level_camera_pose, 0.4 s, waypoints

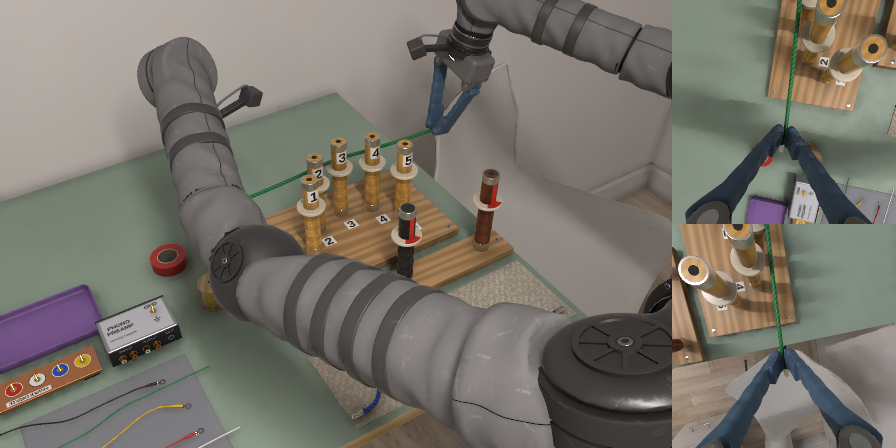R 156 697 1039, -22 97 6, -48 -16 86, 3. L -193 697 839, 9 98 16, 50 10 -86, 3. Camera 819, -2 66 75, 100 3 0
R539674510478597506452484586003 L452674460509598516550510414003

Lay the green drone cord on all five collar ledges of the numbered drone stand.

R544673486482598501491498600000 L470673444508598515582502442000
